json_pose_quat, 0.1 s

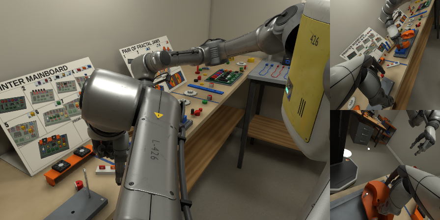R 511 -164 76, 1 1 -100, -23 97 1, 36, tips 12 13 134, 17 83 135, 7 49 68, -11 46 60. L 501 146 183, 0 0 -100, -58 81 0, 47, tips 12 -7 134, 17 -94 135, 7 -47 80, -11 -44 71. Base. Camera 311 545 533, 18 -88 -45, -98 -20 0
{"right": {"position": [0.511, -0.164, 0.076], "rotation": [0.005, -0.116, 0.993, 0.004], "gripper": 0.036, "thumb": [0.012, 0.013, 0.134], "index": [0.017, 0.083, 0.135], "middle": [0.007, 0.049, 0.068], "ring": [-0.011, 0.046, 0.060]}, "left": {"position": [0.501, 0.146, 0.183], "rotation": [0.001, -0.305, 0.952, -0.001], "gripper": 0.047, "thumb": [0.012, -0.007, 0.134], "index": [0.017, -0.094, 0.135], "middle": [0.007, -0.047, 0.080], "ring": [-0.011, -0.044, 0.071]}, "base": [0.000, 0.000, 0.000]}

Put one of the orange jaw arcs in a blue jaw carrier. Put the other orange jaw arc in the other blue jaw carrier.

{"right": {"position": [0.512, -0.163, 0.066], "rotation": [0.006, -0.115, 0.993, 0.004], "gripper": 0.021, "thumb": [0.015, 0.043, 0.128], "index": [0.020, 0.055, 0.128], "middle": [0.007, 0.048, 0.068], "ring": [-0.011, 0.045, 0.061]}, "left": {"rotation": [0.002, -0.305, 0.952, 0.000], "ring": [-0.011, -0.043, 0.071]}}
